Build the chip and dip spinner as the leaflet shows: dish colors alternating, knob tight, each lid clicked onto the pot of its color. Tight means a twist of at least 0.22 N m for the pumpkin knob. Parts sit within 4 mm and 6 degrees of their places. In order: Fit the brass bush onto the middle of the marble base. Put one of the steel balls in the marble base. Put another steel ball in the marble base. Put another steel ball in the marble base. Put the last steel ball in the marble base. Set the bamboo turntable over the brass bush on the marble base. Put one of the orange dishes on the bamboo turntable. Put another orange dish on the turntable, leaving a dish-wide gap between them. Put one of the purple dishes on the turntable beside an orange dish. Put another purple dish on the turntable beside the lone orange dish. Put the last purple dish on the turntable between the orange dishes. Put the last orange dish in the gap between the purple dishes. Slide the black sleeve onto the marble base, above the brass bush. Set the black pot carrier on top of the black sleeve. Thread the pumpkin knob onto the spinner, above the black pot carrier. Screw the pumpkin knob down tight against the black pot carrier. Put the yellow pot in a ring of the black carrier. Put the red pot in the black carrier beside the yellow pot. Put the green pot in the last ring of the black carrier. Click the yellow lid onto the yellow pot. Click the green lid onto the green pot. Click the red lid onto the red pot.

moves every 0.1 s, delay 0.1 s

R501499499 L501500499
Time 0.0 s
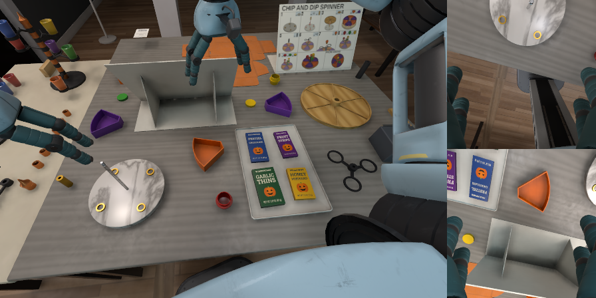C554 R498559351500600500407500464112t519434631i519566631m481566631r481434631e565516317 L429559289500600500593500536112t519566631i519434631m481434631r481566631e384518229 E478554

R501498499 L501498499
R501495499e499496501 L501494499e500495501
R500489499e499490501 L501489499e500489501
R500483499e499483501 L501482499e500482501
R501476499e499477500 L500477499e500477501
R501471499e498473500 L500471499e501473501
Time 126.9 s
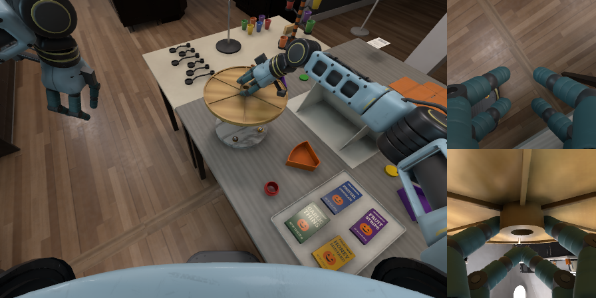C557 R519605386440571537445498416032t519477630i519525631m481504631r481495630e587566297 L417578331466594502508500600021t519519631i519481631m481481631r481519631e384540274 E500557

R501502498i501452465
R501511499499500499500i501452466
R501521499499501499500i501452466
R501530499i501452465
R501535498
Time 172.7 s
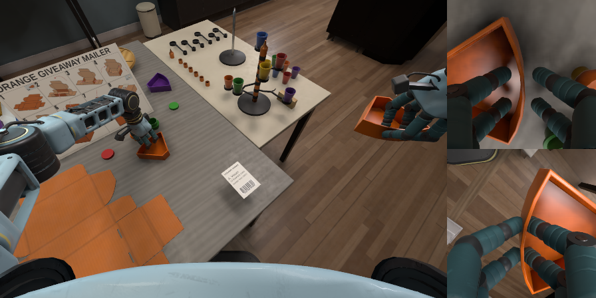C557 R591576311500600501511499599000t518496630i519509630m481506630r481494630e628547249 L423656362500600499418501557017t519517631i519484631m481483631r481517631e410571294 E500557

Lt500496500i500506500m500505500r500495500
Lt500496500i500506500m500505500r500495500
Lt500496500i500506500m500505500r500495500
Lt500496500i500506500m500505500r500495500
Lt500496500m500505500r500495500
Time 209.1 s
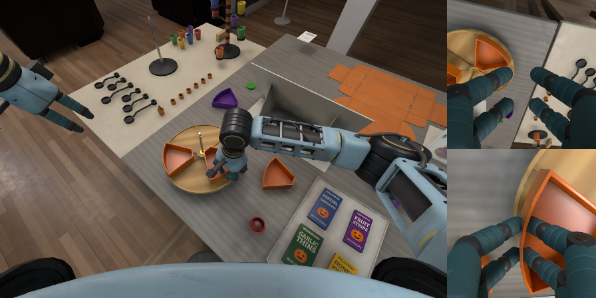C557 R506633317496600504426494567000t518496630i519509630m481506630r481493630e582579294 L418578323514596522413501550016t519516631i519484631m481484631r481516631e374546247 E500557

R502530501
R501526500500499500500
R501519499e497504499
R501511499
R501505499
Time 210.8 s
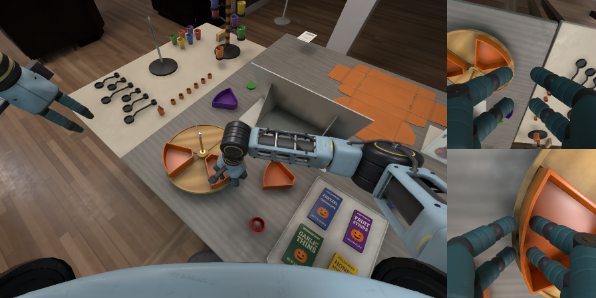C557 R506645318496600503426495567017t518484631i519517631m481515630r481484631e581582293 L418578323514596522413501550016t519516631i519484631m481484631r481516631e374546247 E500557

Ri500499500
hold
R501493499
R501481499
R504466499500502500500
R510454499500506500500
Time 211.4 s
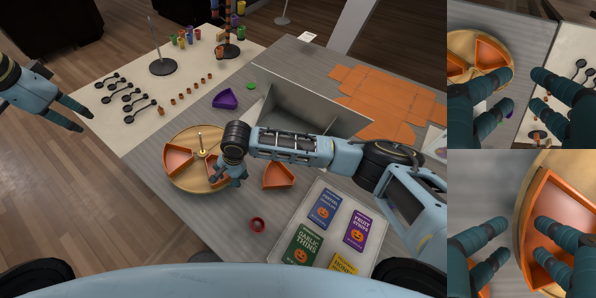C557 R506643318496600503426495567025t518479630i519520631m481520630r481480631e581582293 L418578323514596522413501550016t519516631i519484631m481484631r481516631e374546247 E500557

R526451498500515500500
R547456495499527500500
R565463494499537499500
R575468493499543499500e559481470 L502499499
R579470493499546499500
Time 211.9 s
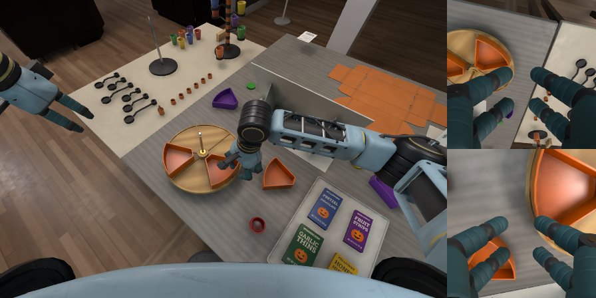C557 R518626317496600504443494582025t518479630i519520631m481520630r481480631e592576290 L419578323514596522413501550016t519516631i519484631m481484631r481516631e374546247 E500557

R581471493499547499500
R581474492498548499500
R583479492498548499500
R583485492498549499500
R584491492498549499500
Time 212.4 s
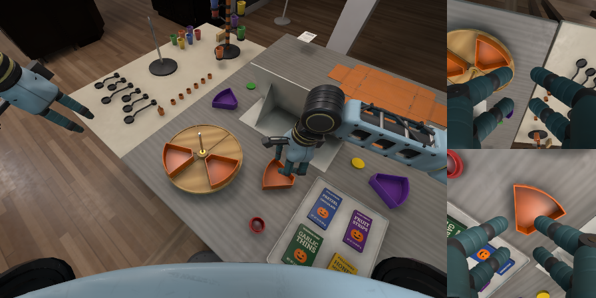C557 R548615314499600504503496600025t518479630i519520631m481520630r481480631e615567273 L418578323514596522413501550016t519516631i519484631m481484631r481516631e373546247 E500557

R584495493499550499500
R584497492499549499500
R584498493499549500500
R584499492499549500500
R583501493499548500500
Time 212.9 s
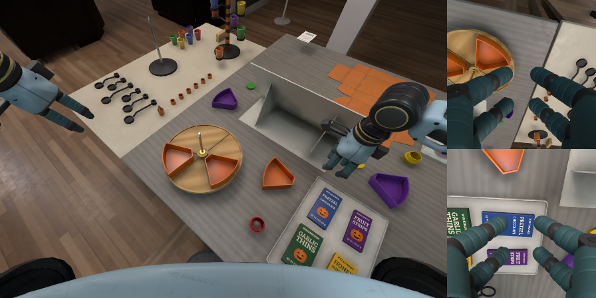C557 R581613312501600502565498576025t518479630i519520631m481520630r481480631e627553249 L418578323514596522413501550016t519516631i519484631m481484631r481516631e373546247 E500557

R583505493500548499500
R582512493500548499500e500483475
R581521492500547499500e500492482
R578529492500545500500e500499490
R575536493500544500500e500503500
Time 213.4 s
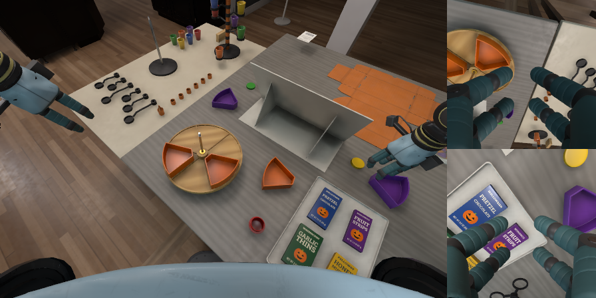C557 R614616309501600501598499520025t518479630i519520631m481520630r481480631e628543236 L418578323514596522413501550016t519516631i519484631m481484631r481516631e373546247 E500557

R573541493500543500500
R572544493500542499500
R570544493500541499500
R567543493500539499500
R555542494501532499500
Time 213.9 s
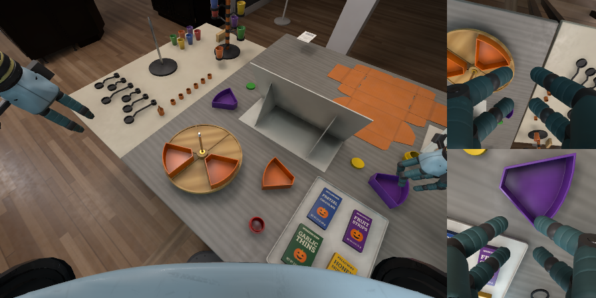C557 R643632307499600499592500461025t518479630i519520631m481520630r481480631e628547239 L418578323514596523413500550016t519516631i519484631m481484631r481516631e373546247 E500557

R536540496501521498500
R518533498501511498500
hold
R500510499
hold
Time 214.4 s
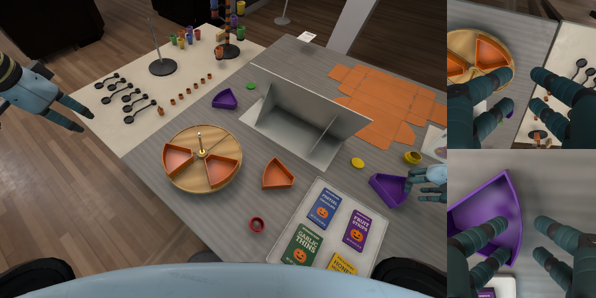C557 R658646305500600500576500435025t518479630i519520631m481520630r481480631e627555246 L418578323513597522413500550016t519516631i519484631m481484631r481516631e373546247 E500557

hold
hold
hold
hold
R498499500
R497499500
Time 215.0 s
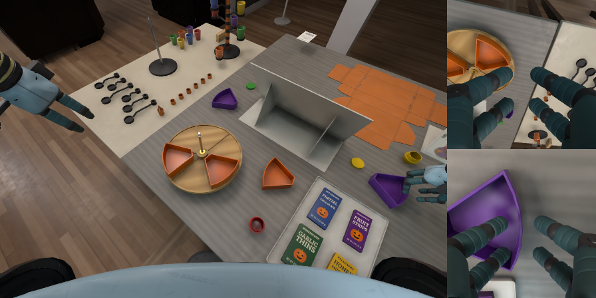C557 R658647305501600500576500435025t518479630i519520631m481520630r481480631e627555246 L418578323513597522413500550016t519516631i519484631m481484631r481516631e373546247 E500557

hold
hold
hold
hold
R499509499
R499518498499500501500
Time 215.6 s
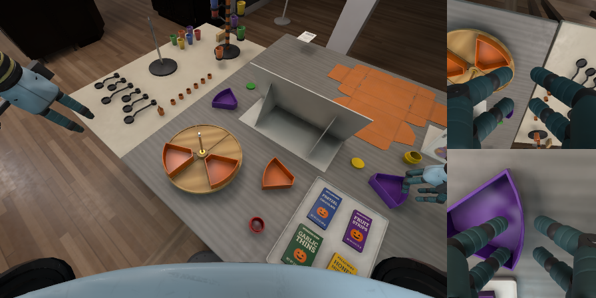C557 R658647305501600500576500435025t518479630i519520631m481520630r481480631e627555246 L418578323513597522413500550016t519516631i519484631m481484631r481516631e373546247 E500557

R499525498
R500525498
R499518499
hold
hold
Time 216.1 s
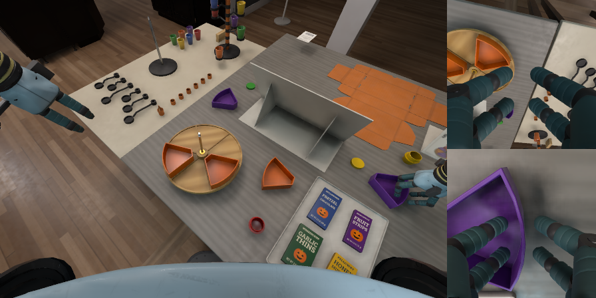C557 R657656305499600499576500435025t518479630i519520631m481520630r481480631e626559249 L418578323513597522413500550016t519516631i519484631m481484631r481516631e373546247 E500557

hold
R500500499
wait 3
Rt500504500i500496500m500497500r500504500
hold
Ri500495500r500504500
